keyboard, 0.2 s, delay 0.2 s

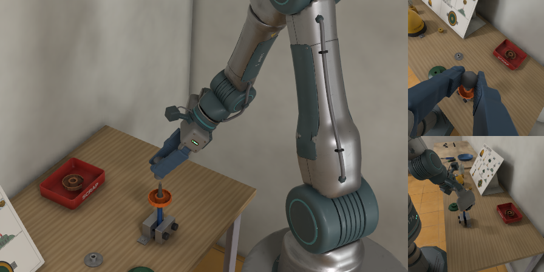R -56 958 1162, -63 77 -9, -3 8 100, 22. Base. Camera 1168, 3 60 80, 100 -5 0

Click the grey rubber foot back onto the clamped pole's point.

> f10 x22
